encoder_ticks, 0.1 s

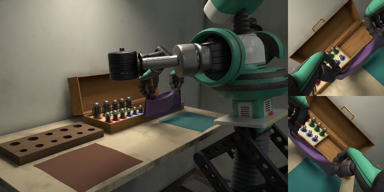R joints -41 129 47 135 62 -55 82, 435 -118 933, -2 0 -100, 98 18 -2, 0, tips 17 41 123, 24 55 125, 4 56 125, -13 49 122, -28 51 109. L joints 89 54 -83 134 51 -78 73, 435 83 934, -1 -5 -100, -99 17 0, 2, tips 13 -42 122, 22 -51 126, 4 -66 123, -12 -52 122, -28 -54 109. Torso joints 224. Base. Camera -423 1066 1209, 66 -72 -21, -73 -68 2
1577,3519,2586,3584,2753,1427,2983,0,17,41,123,24,55,125,4,56,125,-13,49,122,-28,51,109,3060,2666,1105,3571,2632,1158,2878,2,13,-42,122,22,-51,126,4,-66,123,-12,-52,122,-28,-54,109,224,0,0,2048

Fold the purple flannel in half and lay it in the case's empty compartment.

1603,3451,2545,3578,2761,1451,2897,0,18,65,112,20,39,118,4,47,121,-13,50,122,-28,51,109,3059,2590,1103,3537,2616,1127,2910,0,19,-69,108,18,-28,115,4,-66,123,-12,-52,122,-28,-54,109,224,0,0,2048
